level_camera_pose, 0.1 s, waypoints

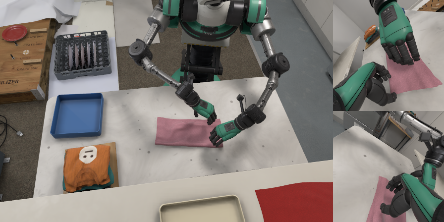R 193 1028 619, 0 100 0, 98 0 -20, 43, tips 15 17 124, 21 75 125, 4 75 125, -12 75 122, -27 77 109. L 263 1037 514, 1 100 0, 98 -1 21, 42, tips 15 -16 125, 21 -74 125, 4 -74 125, -13 -74 122, -27 -76 109. Base. Camera 1093, 1 85 53, 100 -2 0
R548757405500600500598500480043t500500500i500500500m500500500r500500500l500500500 L566759378501600500598499521042t500500500i500500500m500500500r500500500l500500500 B500500500

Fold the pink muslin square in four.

R557758405500600500599500487034t500505500i500495500m500494500r500494500l500494500 L566760378501600500599499512032t500493500i500505500m500506500r500506500l500505500
